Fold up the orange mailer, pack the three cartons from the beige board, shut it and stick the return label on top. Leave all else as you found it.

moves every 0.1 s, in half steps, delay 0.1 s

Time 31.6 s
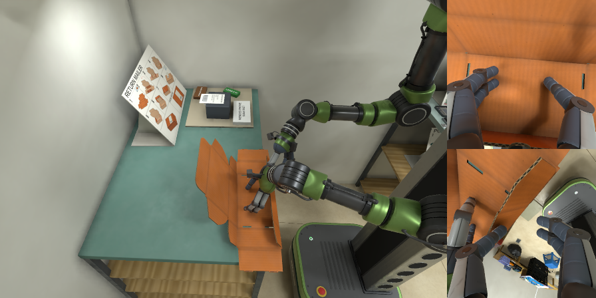C547 R547688394489593464580530552049t500467645i512533646m488533646e652636420 L521693370451587497503506600075t500547646i512454647m488454646e623637315

hold
hold
hold
hold
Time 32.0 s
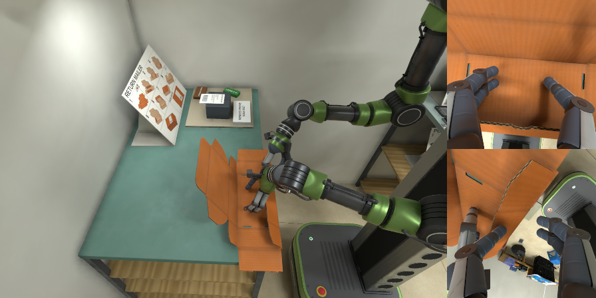C547 R546688395491593465583527549049t500467645i512533646m488533646e651637420 L521693370451587497503506600075t500547646i512454647m488454646e623637315

R506498502500490508500t500496501 Lt500501500
R515494500499478518500
R525492499499468527500
R533494495501466532500
R540498492509466534500
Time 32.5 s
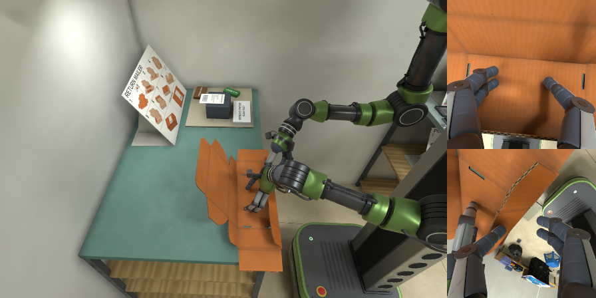C547 R548687395486592463574535558051t500465646i512533646m488533646e656636419 L521693370451587496503506600075t500547645i512454647m488454646e623637315

R544502490517470534500
R551500498524474532500
R550492508527478528500t500494500i500505500m500505500 Lm500502502
R539468525t500493499
